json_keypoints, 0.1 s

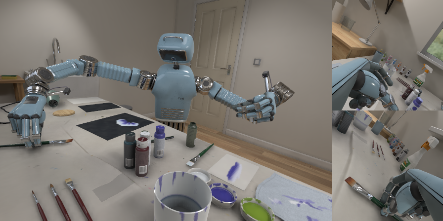R 685 -471 16, 0 0 -100, 95 32 0, 6, tips 15 75 126, 25 98 127, 7 98 127, -9 64 60, -21 62 53. L 650 186 160, -20 -92 -34, -98 21 0, 51, tips 16 -55 128, 26 -123 128, 7 -123 127, -9 -63 71, -20 -61 62. Camera 1194 -71 293, -96 3 -27, 1 100 7
{"right": {"points": [685.2, -471.1, 135.6, 672.8, -475.6, 15.6, 697.3, -467.4, 15.6], "thumb": [14.9, 75.4, 125.9], "index": [25.4, 98.0, 127.2], "middle": [6.8, 97.5, 127.1], "ring": [-9.3, 63.6, 59.6], "little": [-21.2, 61.9, 52.9]}, "left": {"points": [674.1, 295.9, 200.5, 615.4, 193.2, 159.6, 684.7, 178.2, 159.6], "thumb": [16.4, -55.3, 127.8], "index": [25.8, -122.8, 127.7], "middle": [6.7, -122.6, 127.3], "ring": [-9.0, -62.7, 71.2], "little": [-20.3, -60.7, 62.3]}}

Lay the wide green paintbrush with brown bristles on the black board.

{"right": {"points": [678.7, -452.5, 132.1, 668.3, -456.4, 12.1, 689.0, -448.9, 12.1], "thumb": [15.4, 78.4, 125.0], "index": [25.1, 98.2, 127.2], "middle": [6.8, 96.6, 127.1], "ring": [-9.5, 63.9, 59.2], "little": [-20.5, 61.9, 52.7]}, "left": {"points": [674.0, 296.1, 200.7, 615.4, 193.3, 160.0, 684.7, 178.3, 159.9], "thumb": [16.3, -55.1, 128.2], "index": [25.7, -122.8, 127.7], "middle": [6.7, -122.4, 127.2], "ring": [-9.1, -62.7, 71.1], "little": [-19.9, -60.9, 62.0]}}
